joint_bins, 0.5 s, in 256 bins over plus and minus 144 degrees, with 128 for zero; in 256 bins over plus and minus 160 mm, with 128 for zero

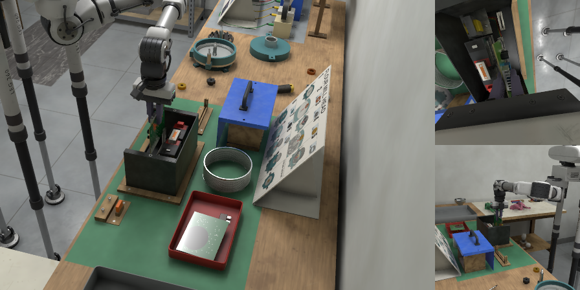R joints -57 102 88 130 80 83 4, 601 -59 160, 1 0 -100, -97 -22 0, 14. Torso joints 641. Base. Camera 1191 -964 967, -30 71 -64, 90 44 7

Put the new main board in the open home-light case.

129 125 134 128 134 125 127 0 128 128 128 128
